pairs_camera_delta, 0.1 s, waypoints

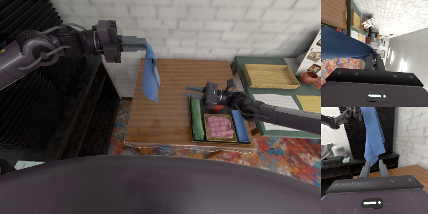R 125 -71 570, -97 -21 12, 24 -84 48, 26. L -58 -201 407, 98 -6 18, 12 -51 -85, 10. Base. Head 3 60. Camera 1433, 0 -50 -87

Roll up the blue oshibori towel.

R: position x=+2 y=+1 z=-1 rotation rx=-0.2 ry=-0.5 rz=-0.9 | L: position x=-4 y=-8 z=-19 rotation rx=+0.7 ry=+5.1 rz=+4.4 grip=-2 | base forward=+0 left=+0 turn_left=+0.0 | head pan=+0.1 tilt=-0.2
